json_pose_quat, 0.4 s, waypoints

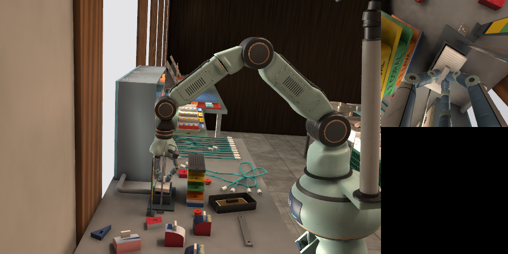R 538 55 80, -1 1 -100, 100 1 -1, 8, tips 0 -17 146, 7 7 145, -7 7 144. Base. Camera 468 1254 577, -1 -97 -25, -100 0 7
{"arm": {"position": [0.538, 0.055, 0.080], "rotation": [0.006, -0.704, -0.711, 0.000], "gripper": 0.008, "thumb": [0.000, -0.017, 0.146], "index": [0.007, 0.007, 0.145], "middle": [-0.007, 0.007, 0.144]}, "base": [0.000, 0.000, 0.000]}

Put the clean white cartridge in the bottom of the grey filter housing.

{"arm": {"position": [0.539, 0.055, 0.075], "rotation": [0.016, -0.702, -0.712, 0.011], "gripper": 0.000, "thumb": [0.000, -0.008, 0.142], "index": [0.002, 0.000, 0.141], "middle": [-0.003, 0.001, 0.140]}}
